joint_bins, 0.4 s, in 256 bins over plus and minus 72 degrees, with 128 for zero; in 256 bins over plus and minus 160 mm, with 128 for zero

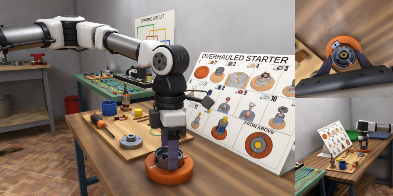R joints -11 100 101 106 83 77 -50, 608 -322 42, -1 -1 -100, -69 -72 1, 69. Torso joints 609. Camera 241 -568 298, 74 63 -25, 64 -77 -2

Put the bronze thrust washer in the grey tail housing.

128 129 127 128 127 129 128 187 128
